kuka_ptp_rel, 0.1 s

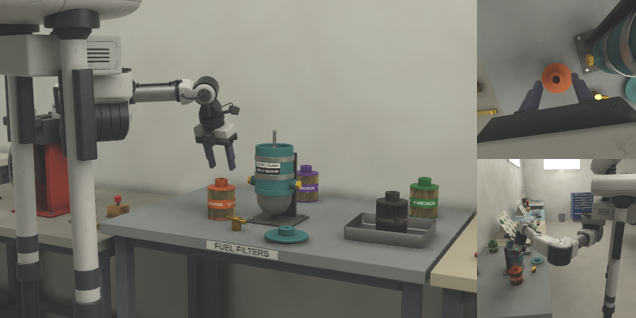R joints -82 92 85 126 -78 -84 -63, 678 153 154, 31 11 -94, 33 -94 0, 56. Torso joints 606. Base. Camera -427 -1352 466, 60 78 -16, 79 -61 0

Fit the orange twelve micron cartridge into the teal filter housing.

PTP_REL {A1 -0.13, A2 -0.51, A3 0.76, A4 0.18, A5 0.85, A6 0.32, A7 -0.09}
GRIP(52.4)
